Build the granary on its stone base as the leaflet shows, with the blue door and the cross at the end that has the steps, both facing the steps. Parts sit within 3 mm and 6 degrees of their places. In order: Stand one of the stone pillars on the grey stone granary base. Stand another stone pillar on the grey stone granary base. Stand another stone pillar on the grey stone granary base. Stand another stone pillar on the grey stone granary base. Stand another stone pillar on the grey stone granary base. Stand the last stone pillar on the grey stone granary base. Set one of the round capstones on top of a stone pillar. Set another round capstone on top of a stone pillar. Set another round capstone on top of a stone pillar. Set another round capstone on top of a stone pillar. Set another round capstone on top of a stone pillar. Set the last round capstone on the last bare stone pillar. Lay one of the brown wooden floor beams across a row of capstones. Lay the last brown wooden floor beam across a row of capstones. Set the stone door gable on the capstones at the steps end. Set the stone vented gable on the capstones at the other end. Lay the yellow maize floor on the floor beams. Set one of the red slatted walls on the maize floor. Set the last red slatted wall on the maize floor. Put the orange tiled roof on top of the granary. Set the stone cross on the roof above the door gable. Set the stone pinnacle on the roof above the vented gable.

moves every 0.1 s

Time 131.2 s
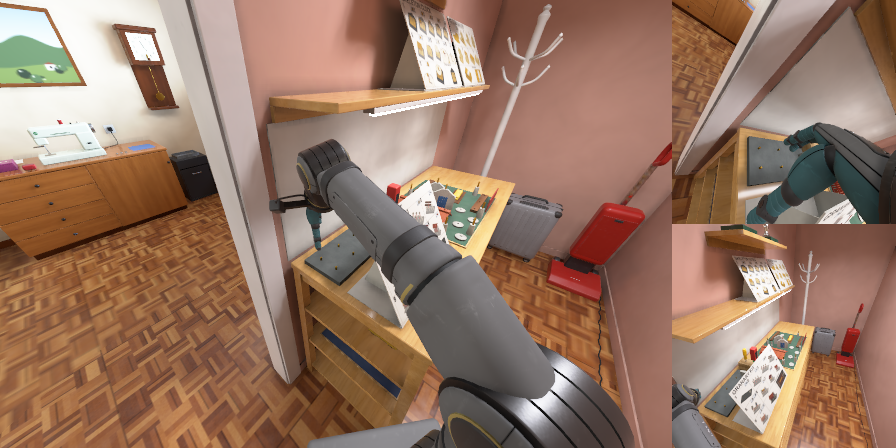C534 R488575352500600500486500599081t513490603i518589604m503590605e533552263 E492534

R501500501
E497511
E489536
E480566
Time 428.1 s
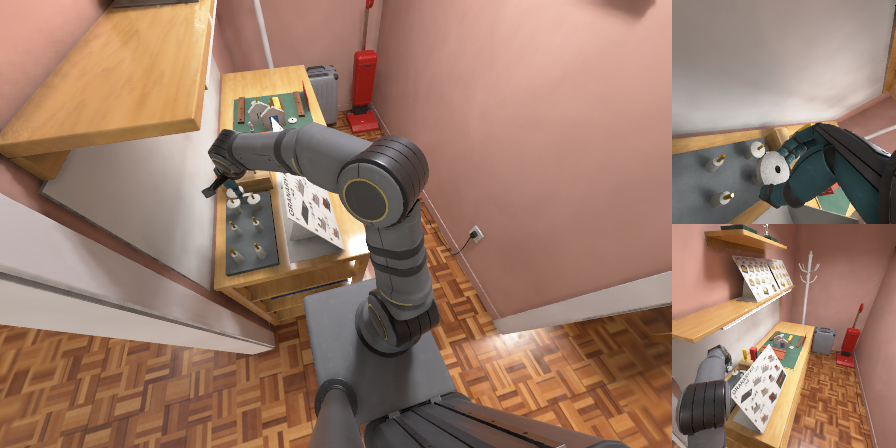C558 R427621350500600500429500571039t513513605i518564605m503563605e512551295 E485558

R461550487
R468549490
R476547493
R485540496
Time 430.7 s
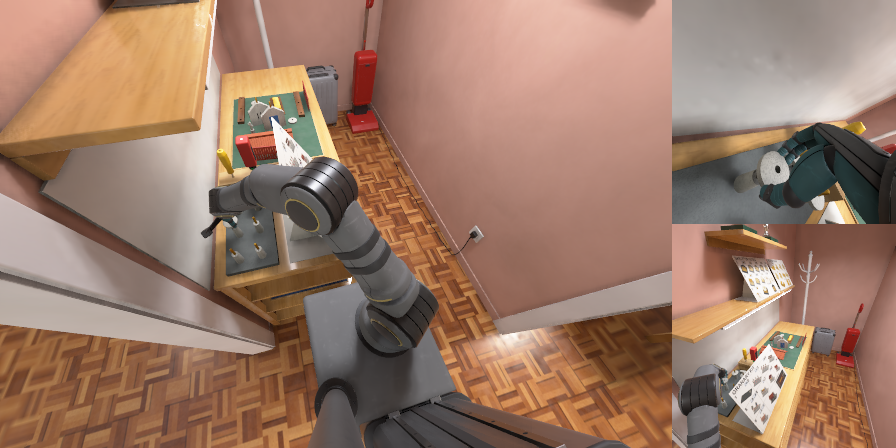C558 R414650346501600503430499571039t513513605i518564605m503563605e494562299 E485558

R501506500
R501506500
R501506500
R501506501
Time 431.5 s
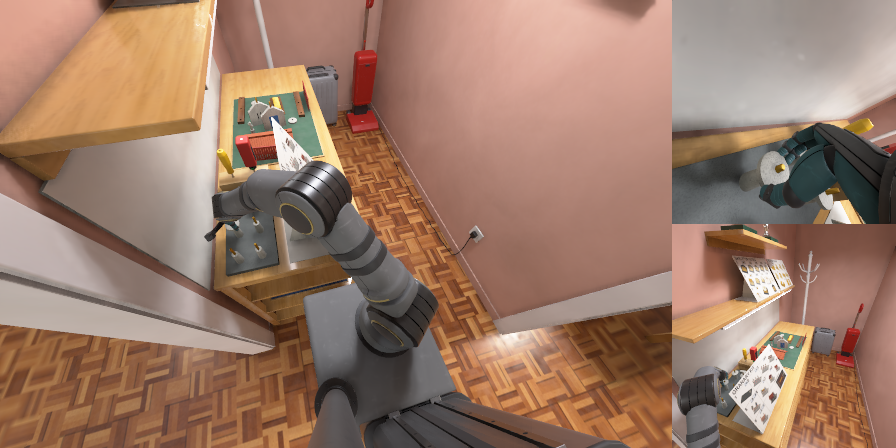C558 R414655346501600503430499571039t513513605i518564605m503563605e492563298 E485558

R501507501
R501506501
R501506500
R501506500
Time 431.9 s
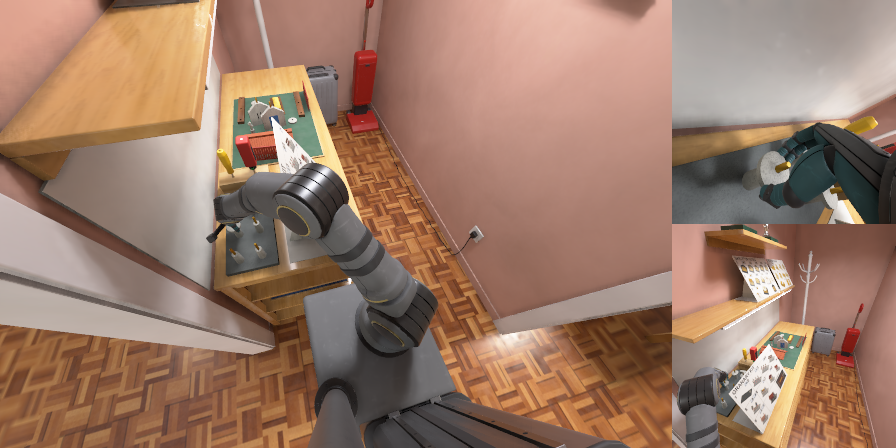C558 R414657346501600503430499571039t513513605i518564605m503563605e491564298 E485558

R501505500
R501503501
hold
hold
R501499501
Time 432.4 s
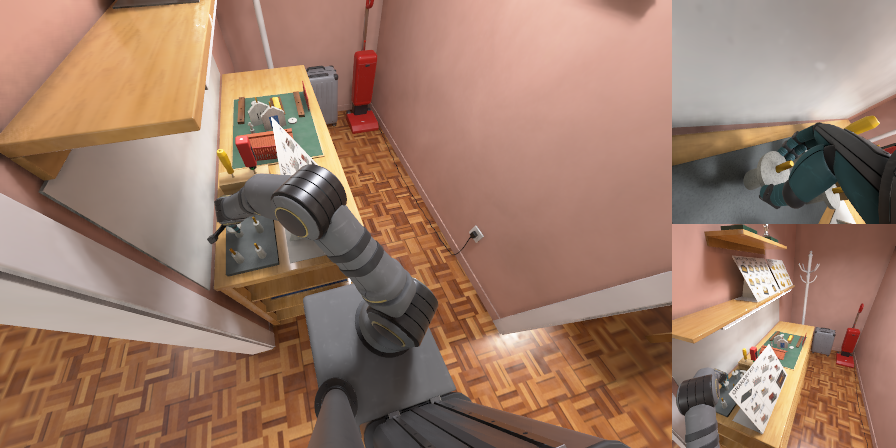C558 R414658346501600503430498571039t513512604i518564605m503563605e490565298 E485558

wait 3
Rt501511499i499493499
Rt500505500i500497500m500499500
Rt500499500i500501500m500501500
Rt500499500i500501500
Rt500498500i500502500m500502500
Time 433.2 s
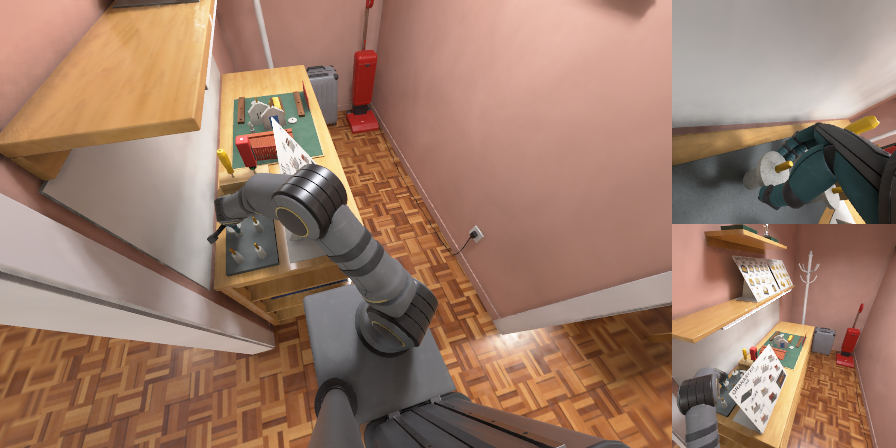C558 R414658346501600503430499571042t513510605i518566606m503565605e490565298 E485558

Rt500498500i500502500m500503500
R501500500t500496500i500505500m500505500
Rt500492500i500509500m500510500
Rt500494500
hold
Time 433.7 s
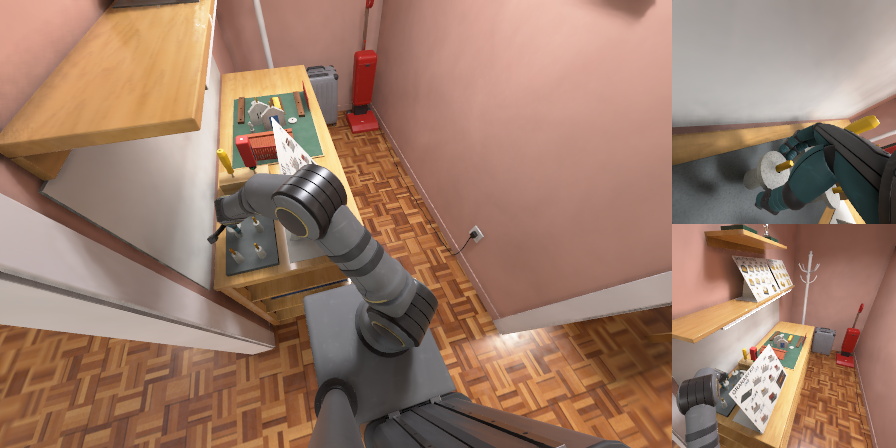C558 R414658346501600503430499571057t513504605i518574606m503573605e490565298 E485558

Rt500499500
R501491501
R502480501500501500500
R507464501500503500500
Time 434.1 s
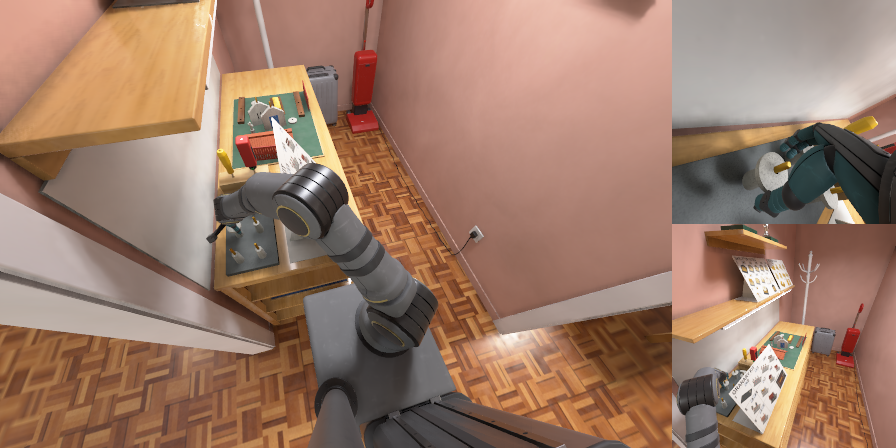C558 R414656346501600503430499571060t513503605i518575606m503575605e491564298 E485558

R514451501500505500500
R524442500500507500500
R532438500499509500500
R540438500499511500500
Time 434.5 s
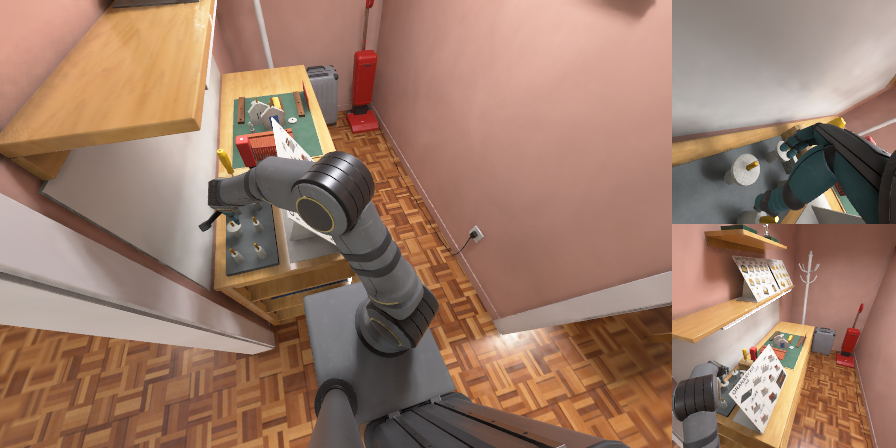C558 R419642346501600503434498575060t513503605i518575606m503575605e500555295 E485558

R545439501499513500500
R548441502499514500500
R549442504499514500500
R550445511499514500500
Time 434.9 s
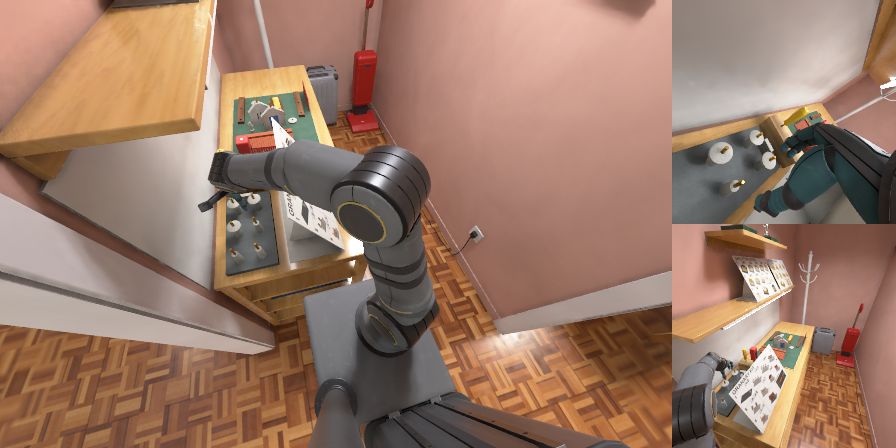C558 R434621346500600502447498584060t513503605i518575606m503575605e513547286 E485558

R551448519499514500500
R550455531499514500500
R549462541499513499500
R545472551500512499500
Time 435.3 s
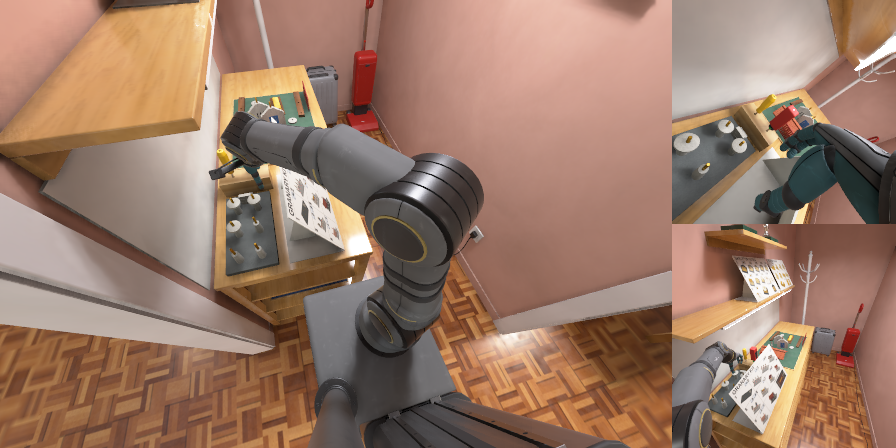C558 R449606354500600501460499592060t513503605i518575606m503575605e521544280 E485558

R541480557500511500500
R535487556500510500500
R529491551500508500500
R520494537
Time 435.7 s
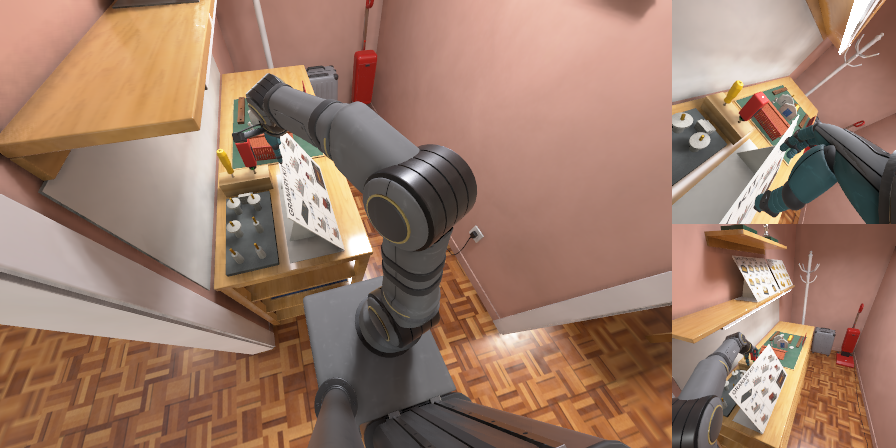C558 R461600371501600501470499596060t513503605i518575606m503575605e520546286 E485558

R512497521
hold
hold
hold
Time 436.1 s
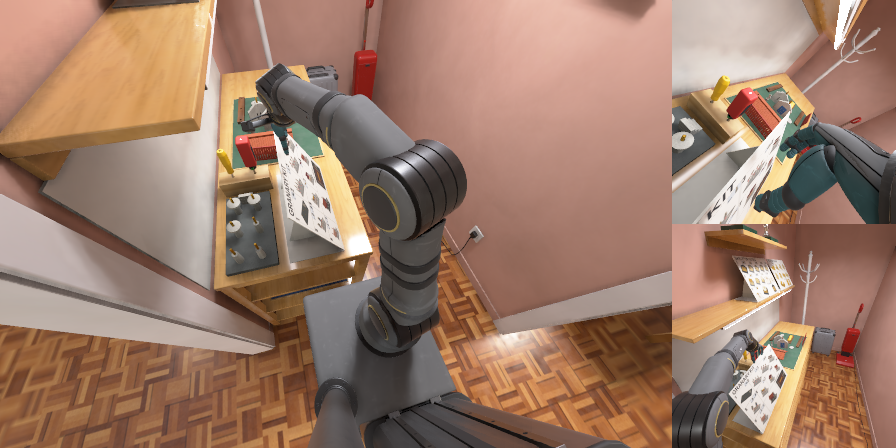C558 R464599376501600501472499596060t513503605i518575606m503575605e519546288 E485558

R501500501
B500499501
B500494507
B500485516
B500475527
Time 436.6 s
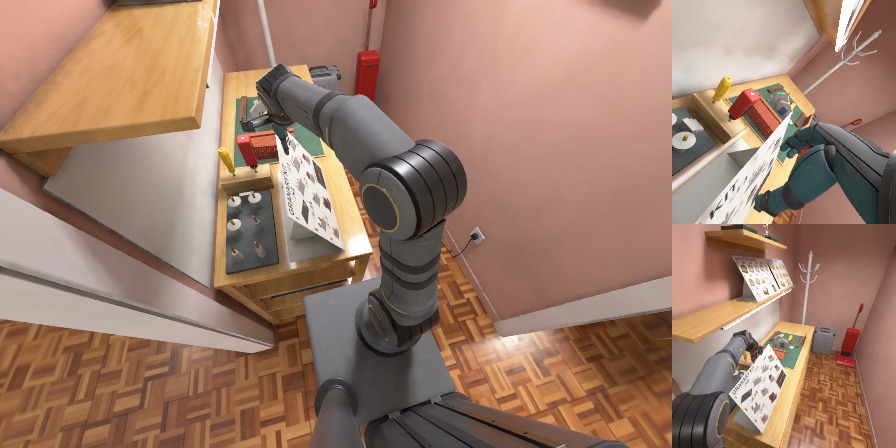C558 R464600377501600501472499596060t513503605i518575606m503575605e520546288 E485558

B500467536
B501459545
B502451553
B502444561
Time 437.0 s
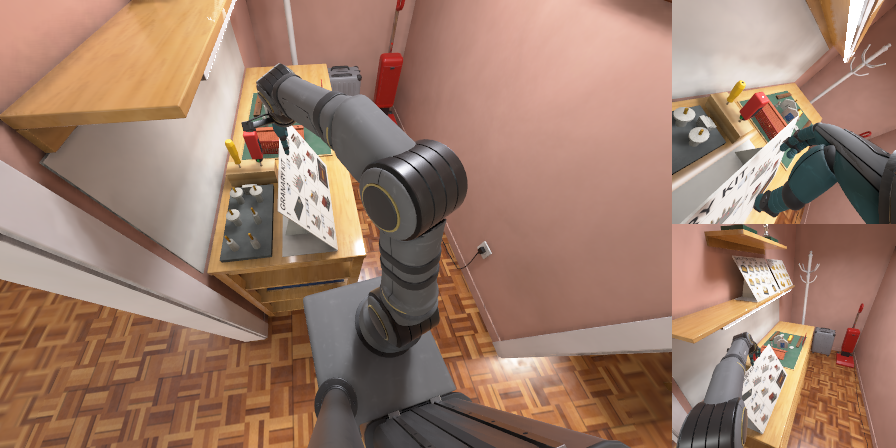C558 R464599377501600501472499596060t513503605i518575606m503575605e522546289 E485558

B503439567
B503435572
B504431576
B504428579
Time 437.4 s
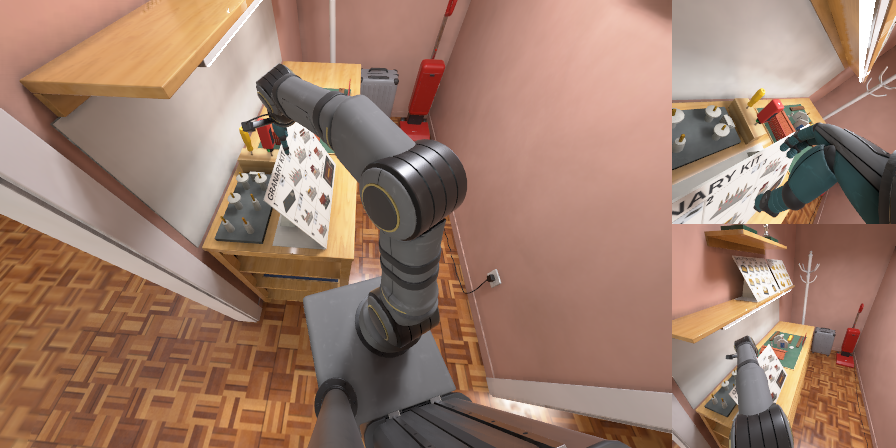C558 R464599377501600501472499596060t513503605i518575606m503575605e520546289 E485558

B504427580
B504427580
B504428578
B504431576
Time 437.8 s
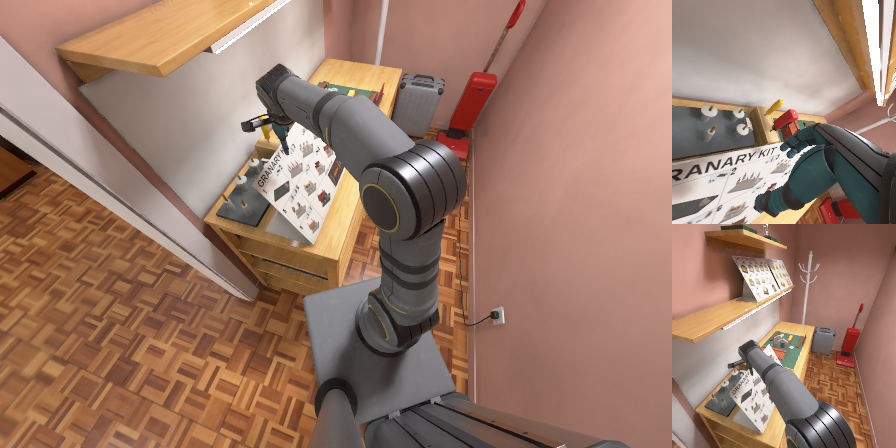C558 R464599377501600501472499596060t513503605i518575606m503575605e519546289 E485558

B503434572
B503439567
B502445561
B502451554
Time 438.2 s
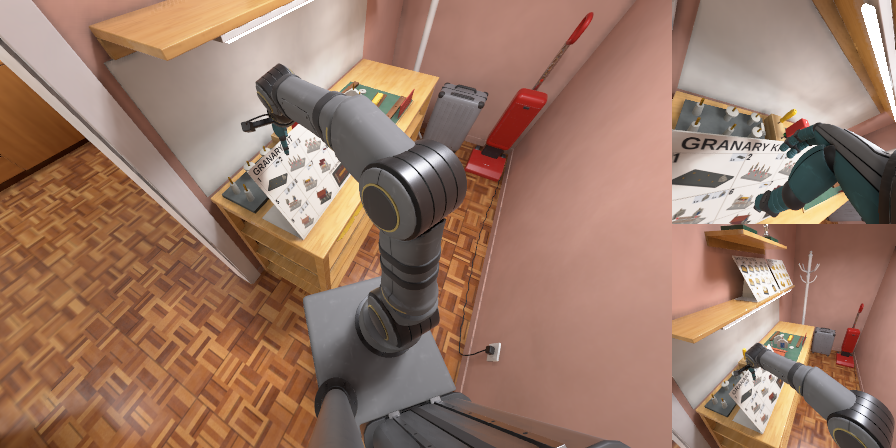C558 R464599377501600501472499596060t513503605i518575606m503575605e521546289 E485558

B501458546
B501467537
B500476527
B500484517
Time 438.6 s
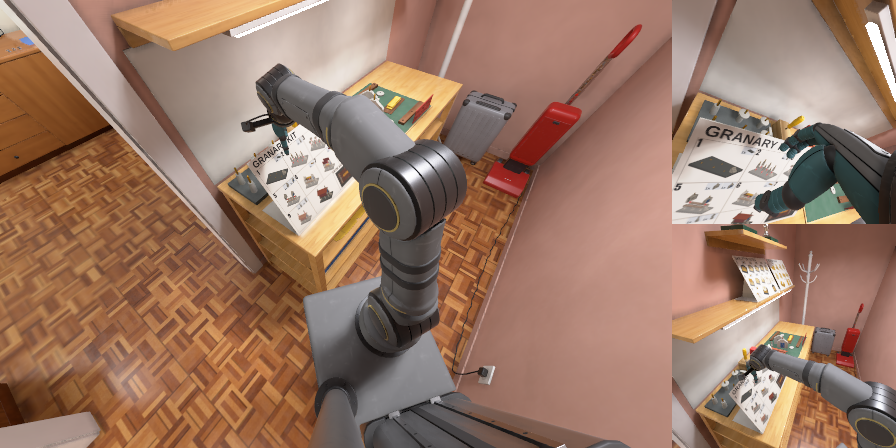C558 R464599376501600501472499596060t513503605i518575606m503575605e519546288 E485558

hold
B501496503
B503493504
B506486507
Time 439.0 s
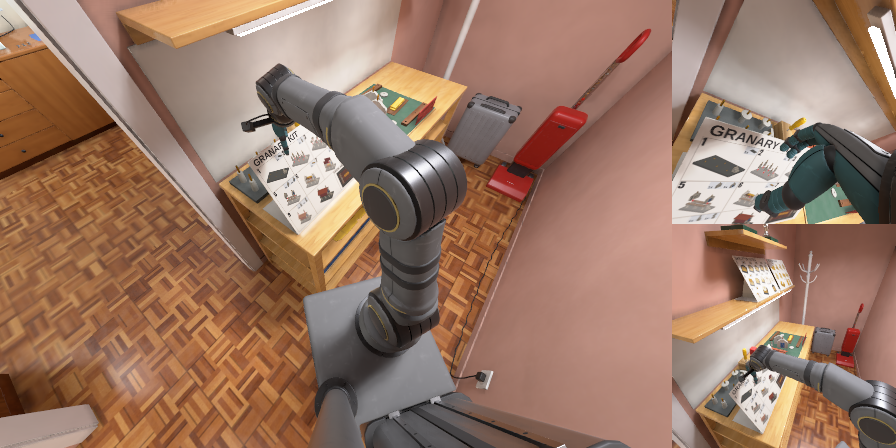C558 R464599377501600501472499596060t513503605i518575606m503575605e520546289 E485558

B509479510
B512473514
B514468517
B516463520
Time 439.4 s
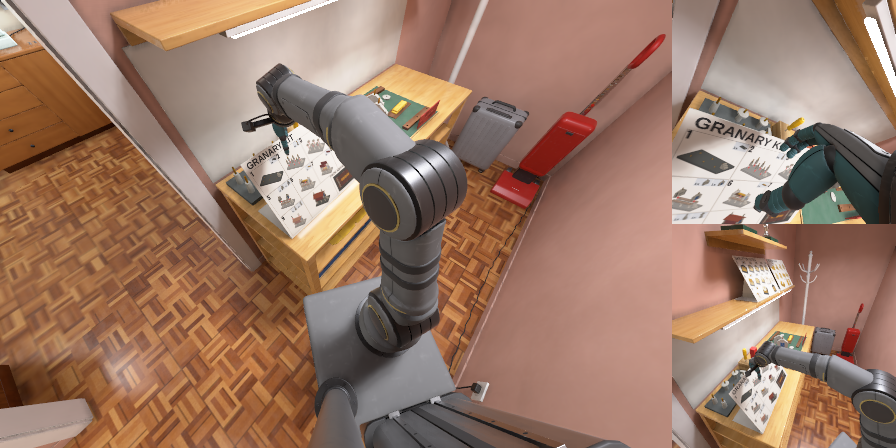C558 R464599377501600501472499596060t513503605i518575606m503575605e520546288 E485558

B518458523
B521453526
B523449528
B525445530
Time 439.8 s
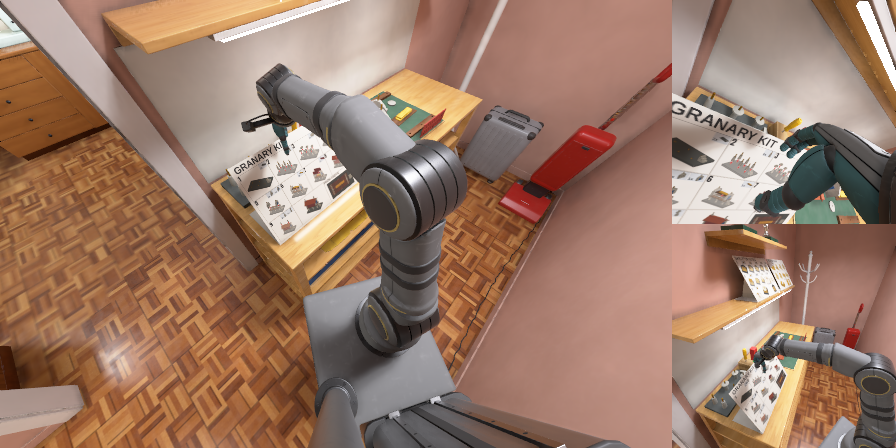C558 R464599377501600501472499596060t513503605i518575606m503575605e520546288 E485558

B526441532
B528438534
B529435535
B530433536
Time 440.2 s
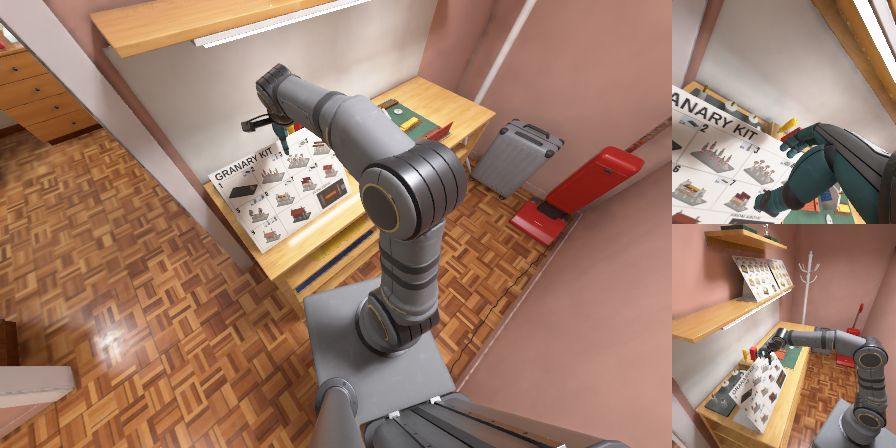C558 R464599377501600501472499596060t513503605i518575606m503575605e520546288 E485558

B531432537
B532431537
B532431538
B531431538
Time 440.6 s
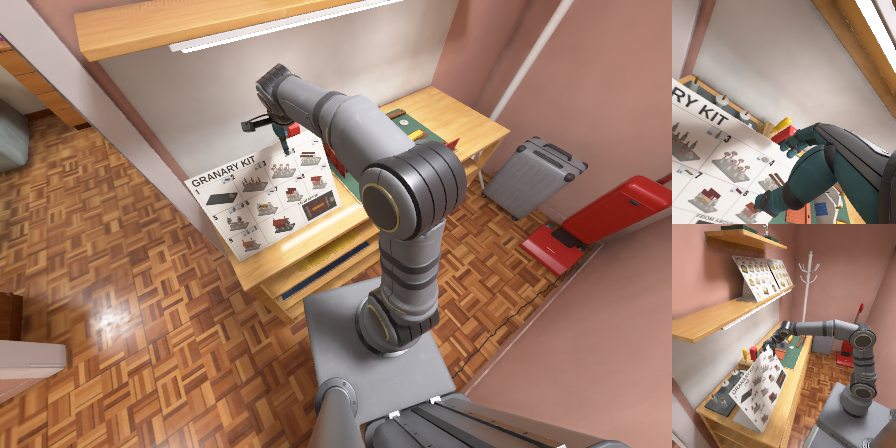C558 R464599377501600501472499596060t513503605i518575606m503575605e519546288 E485558

B531431538
B531432537
B530434536
B529436534
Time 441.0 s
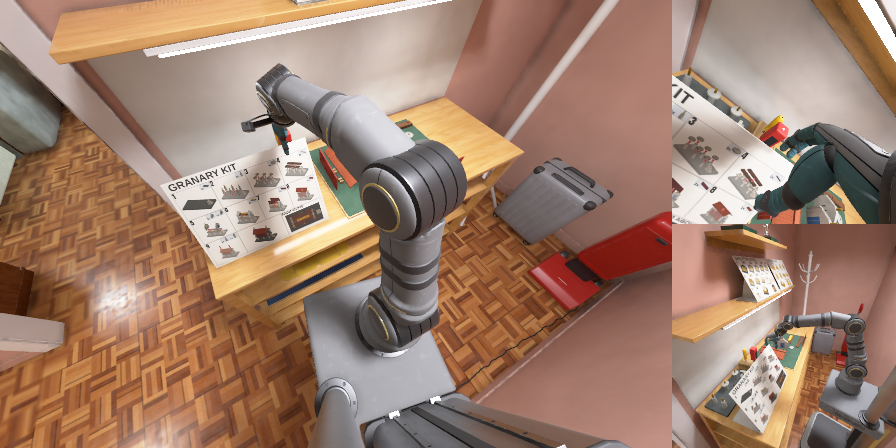C559 R464600376501600501472499596060t513503605i518575606m503575605e519546288 E485558

B528438533
B526442532
B524446530
B522449527
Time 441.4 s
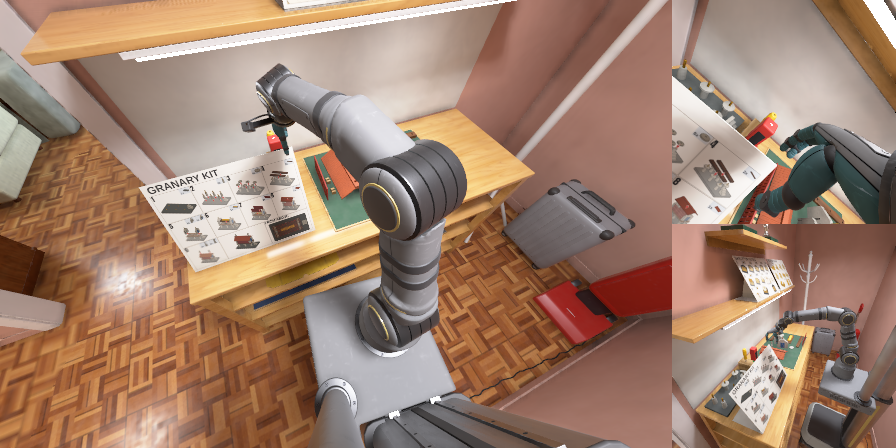C559 R464600376501600501472499596060t513503605i518575606m503575605e521546290 E485558

B520453525
B518459523
B516464520
B514469516
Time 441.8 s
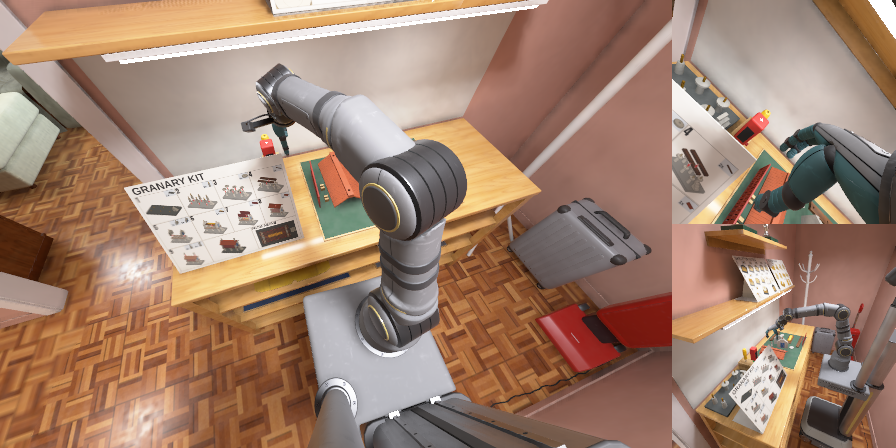C559 R464600376501600501472499596060t513503605i518575606m503575605e519546288 E485558

B511475513
B508481511
B506486508
B503492504
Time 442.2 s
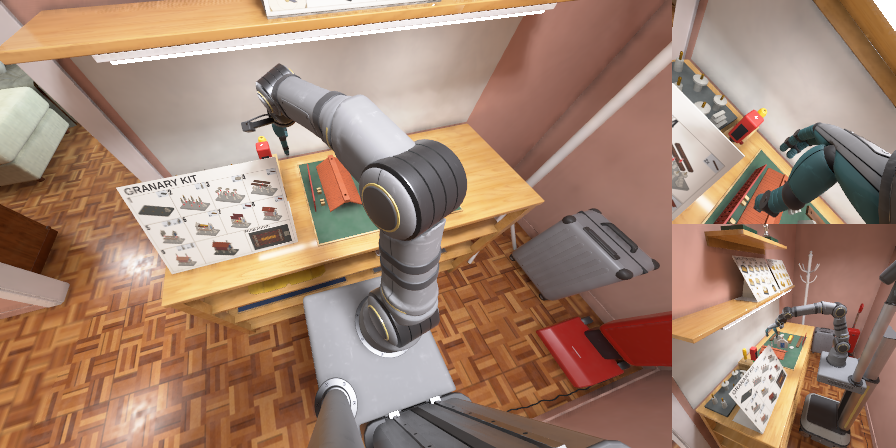C558 R464599376501600501472499596060t513503605i518575606m503575605e519546288 E485558

hold
hold
hold
hold
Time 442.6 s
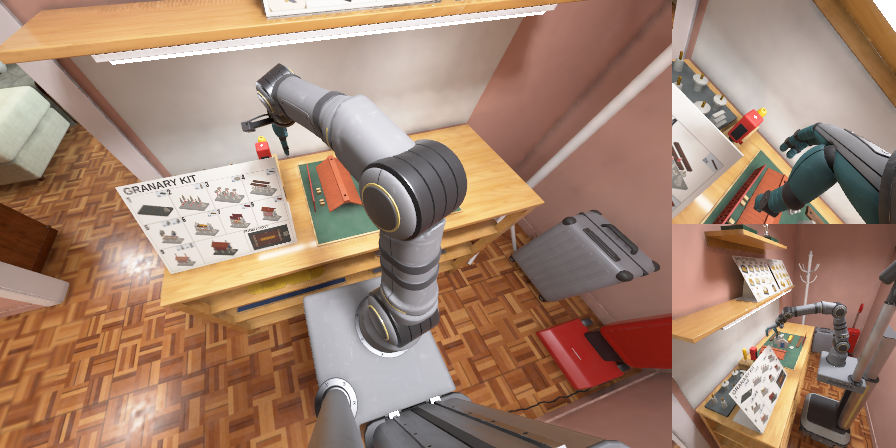C558 R464599377501600501472499596060t513503605i518575606m503575605e520546288 E485558

hold
R512508501500501500500
R524518502500503500500
R538528503500505500500
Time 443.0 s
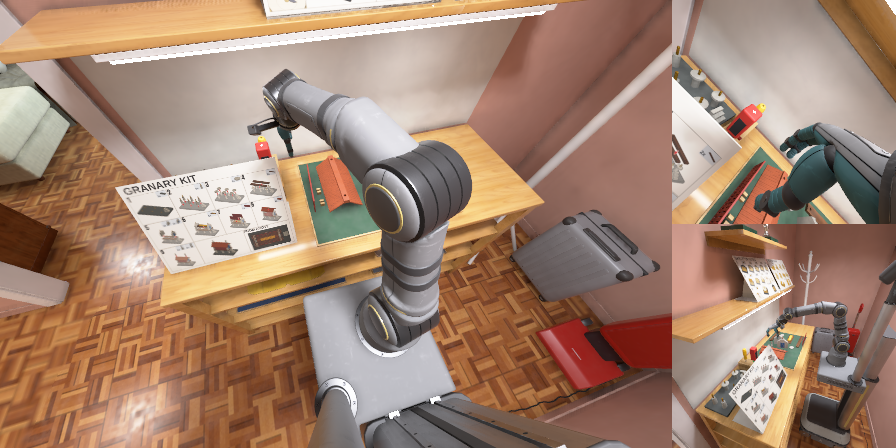C558 R466602377501600501473499596060t513503605i518575606m503575605e520546288 E485558

R547535503500506500500
R552539503500507500500
R555541504500508500500
R557541504499509500500
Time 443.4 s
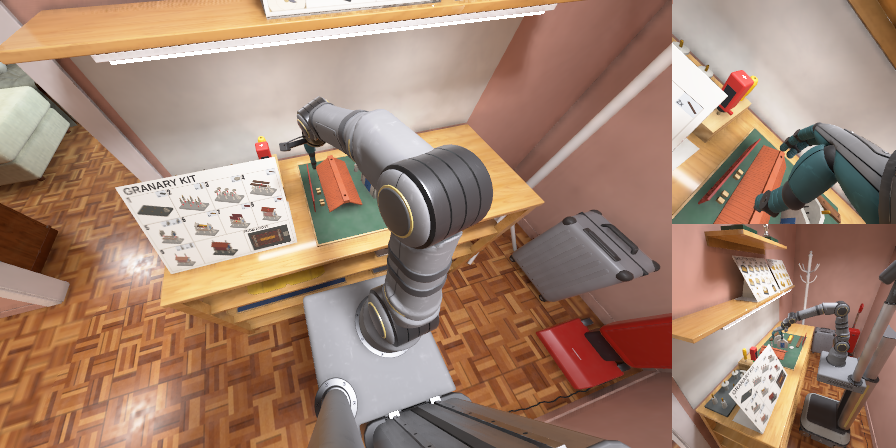C558 R482613378501600501480499598060t513503605i518575606m503575605e523545285 E485558

R558540504499509500500
R559539504499510500500
R560537504500510500500
R561534504500511500500
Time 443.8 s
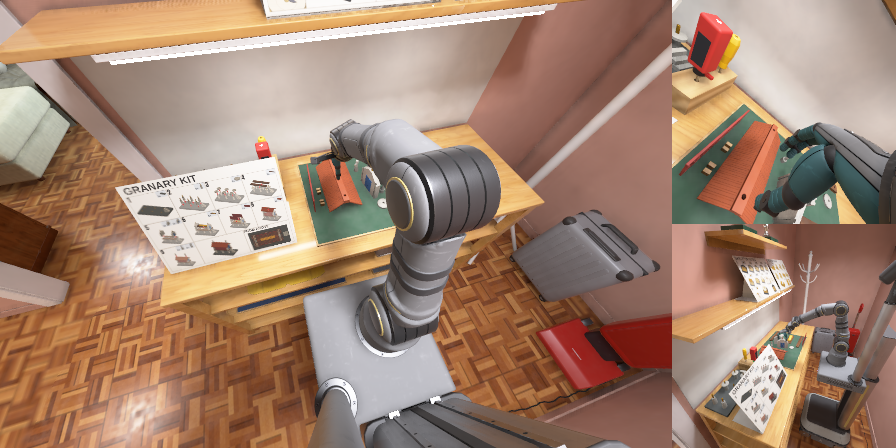C558 R502627379500600501492499600060t513503605i518575606m503575605e525545285 E485558

R562531504500511500500
R564528504500511500500
R565527504500511500500
R565528504500510500500
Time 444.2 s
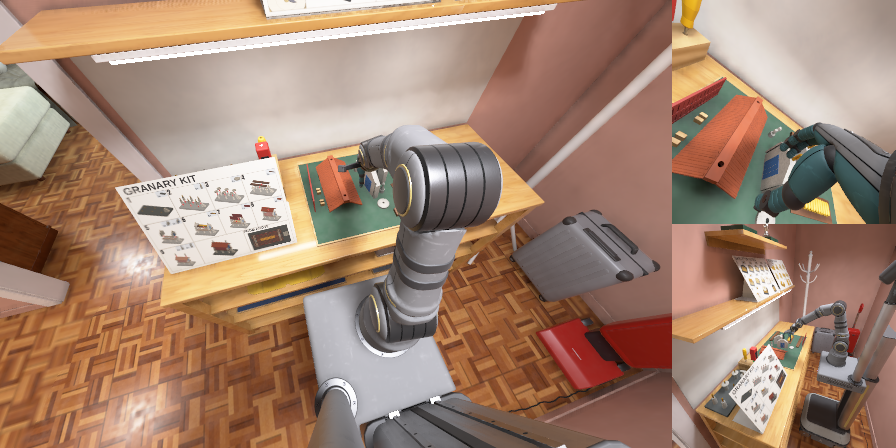C558 R520635380500600500502500600060t513503605i518575606m503575605e528546289 E485558

R563531504500510500500
R557539504500509500500
R549545503500508500500
R537550502500507500500
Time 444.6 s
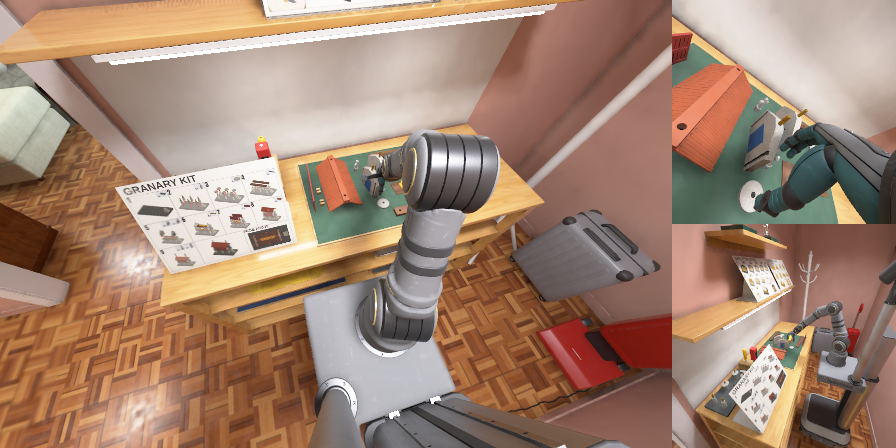C558 R540649382500600500514500599060t513503605i518575606m503575605e532548296 E485558

R525550502500506500500
R514544501500505500500
R507536501
R503526500500502500500
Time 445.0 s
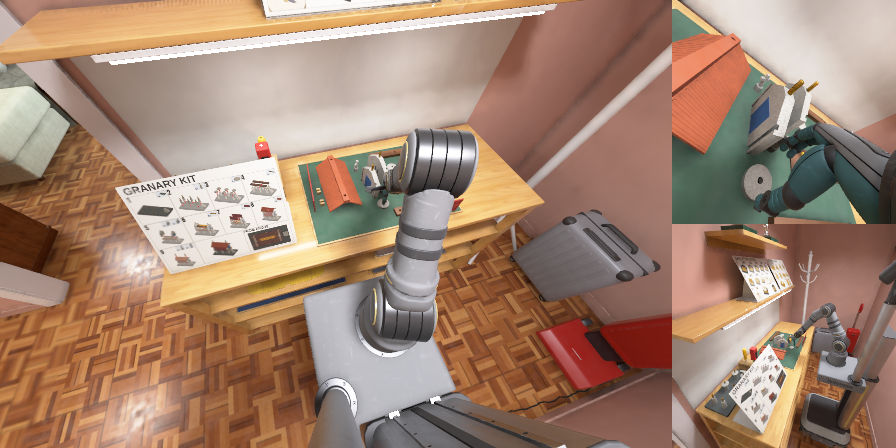C559 R544663382500600500519500598060t513503605i518575606m503575605e533554307 E485558

R501517500
R501510500
hold
R500503500
